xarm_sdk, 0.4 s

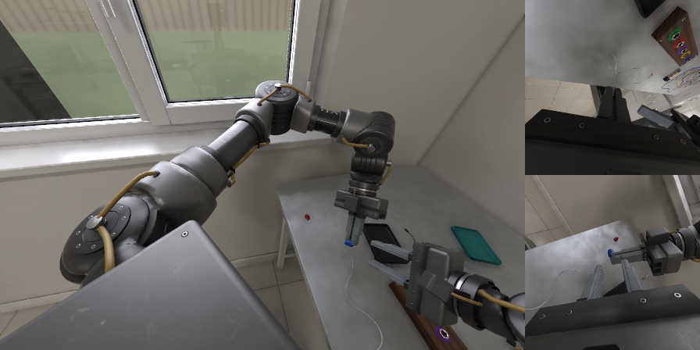R 409 11 158, 25 76 -59, 59 37 72, 32. L 442 66 110, -54 -31 -78, -11 -90 43, 4. Base. Camera 109 61 535, 53 54 -65, 71 -70 0
right.set_servo_cartesian([409.0, 10.8, 158.0, 129.4, -20.8, 145.3])
right.set_gripper_position(249)
left.set_servo_cartesian([442.5, 66.1, 109.5, 151.3, 26.9, -21.0])
left.set_gripper_position(30)
base.move(0.0, 0.0, 0.0)

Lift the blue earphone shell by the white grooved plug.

right.set_servo_cartesian([412.4, 28.2, 150.1, 129.0, -16.0, 145.1])
left.set_servo_cartesian([448.0, 61.7, 115.9, 151.8, 31.9, -9.2])
left.set_gripper_position(0)
base.move(0.3, 0.0, 0.0)
